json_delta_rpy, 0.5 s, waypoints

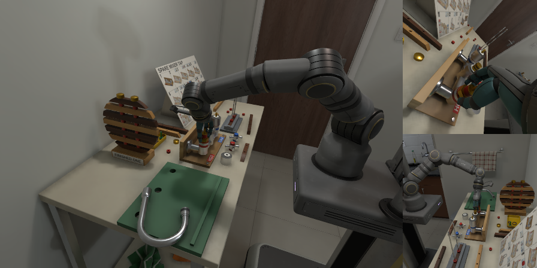R 506 33 95, 0 0 -100, -18 -98 0, 32, tips 13 17 105, 21 61 106, 5 62 105. Base. Camera 303 693 493, 27 -83 -49, -94 -34 6

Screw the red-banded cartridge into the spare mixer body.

{"arm": {"position": {"x": -0.8, "y": 0.1, "z": -0.6}, "rotation": {"roll": 0.1, "pitch": 0.2, "yaw": 70.8}, "grip": 0.43, "thumb": {"thumb_x": -1.0, "thumb_y": -1.0, "thumb_z": 0.0}, "index": {"index_x": -0.5, "index_y": 1.6, "index_z": 0.0}, "middle": {"middle_x": 0.0, "middle_y": 0.9, "middle_z": 0.0}}, "base": {"forward": 0.0, "left": 0.2, "turn_left": 0.0}}
